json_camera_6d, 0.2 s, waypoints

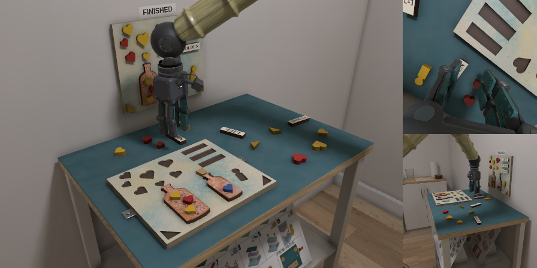R -75 -23 918, 2 88 47, -52 41 -75, 42. Base. Camera 477, -2 -88 -47
{"arm": {"position": [-0.075, -0.023, 0.918], "rotation": [0.851, 0.232, -0.471, -0.524, 0.410, -0.746], "gripper": 0.042}, "base": [0.000, 0.000, 0.000]}

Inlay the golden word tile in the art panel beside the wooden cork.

{"arm": {"position": [-0.075, -0.031, 0.942], "rotation": [0.706, 0.324, -0.630, -0.708, 0.347, -0.615], "gripper": 0.042}, "base": [0.000, 0.000, 0.000]}
